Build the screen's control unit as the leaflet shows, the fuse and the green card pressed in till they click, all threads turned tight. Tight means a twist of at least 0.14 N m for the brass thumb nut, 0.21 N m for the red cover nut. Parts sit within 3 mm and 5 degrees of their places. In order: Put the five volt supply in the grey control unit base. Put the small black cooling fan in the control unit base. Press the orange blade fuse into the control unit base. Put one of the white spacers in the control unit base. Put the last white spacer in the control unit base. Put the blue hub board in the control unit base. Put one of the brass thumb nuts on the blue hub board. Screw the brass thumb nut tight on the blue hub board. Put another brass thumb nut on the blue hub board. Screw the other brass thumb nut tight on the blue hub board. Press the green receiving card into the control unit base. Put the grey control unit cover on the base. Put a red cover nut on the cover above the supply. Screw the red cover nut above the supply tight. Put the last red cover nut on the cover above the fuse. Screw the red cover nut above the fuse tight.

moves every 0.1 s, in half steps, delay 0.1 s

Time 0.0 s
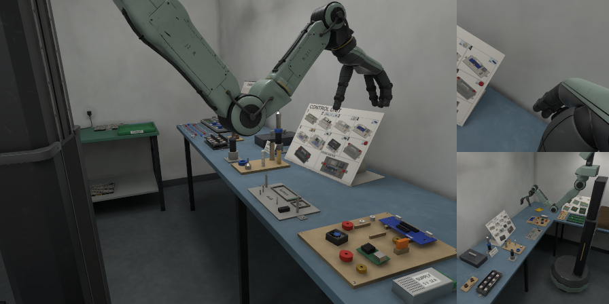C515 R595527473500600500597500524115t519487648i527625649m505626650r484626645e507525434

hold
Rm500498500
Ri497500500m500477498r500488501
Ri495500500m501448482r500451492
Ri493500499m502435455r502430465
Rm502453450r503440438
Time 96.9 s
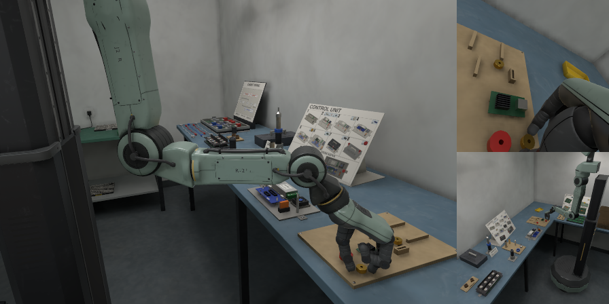C515 R568603388500600500598500479009t520536649i521575651m508552590r486548580e453538408

Rt500501499i500497499
Rt500505498i501493498m500500499r500500499
Rt500511497i501489496m500499496r500500496
Rt501514496i502487495
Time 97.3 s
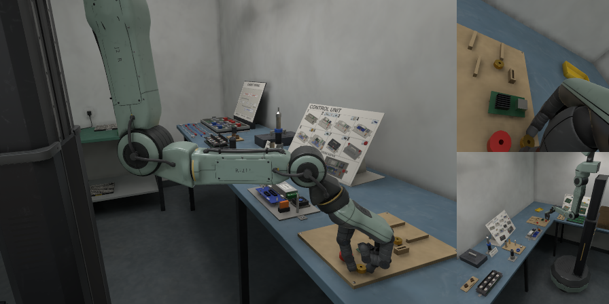C515 R568603388500600500598500479007t520537649i521573651m508552590r486548580e453538408

Ri502487496m500500496r500500496
Ri502487496m500500496r500500497
Rm500500496r500500497
Rm500500496r500500497
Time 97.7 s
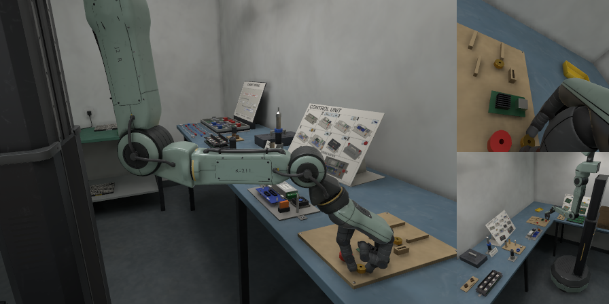C515 R568603388500600500598500479005t519538648i521572650m508552584r487548575e453538408

Rm500500496r500501497
R500492500
R501476502m500500496r500501497
R500462506
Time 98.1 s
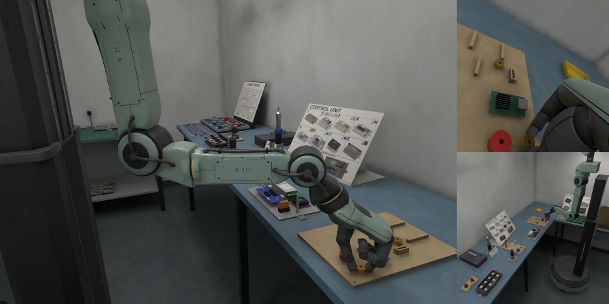C515 R568602389500600500598500479005t519538648i521572650m508552580r486549571e453538408

R495456516500502500500m500501497r500501497
R485460541500504500500
R473468575500508500500
R467476596500512500500m500501499r500501499
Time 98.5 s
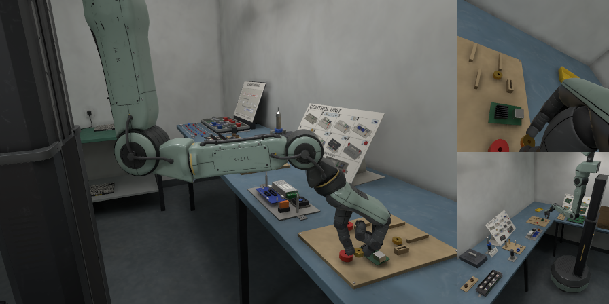C515 R566593395500600500597500477005t519538648i521572650m508553576r486550568e448538409

R465484601500512500500
R464488599501510502500
R466490596501510502500
R467492596503512501500
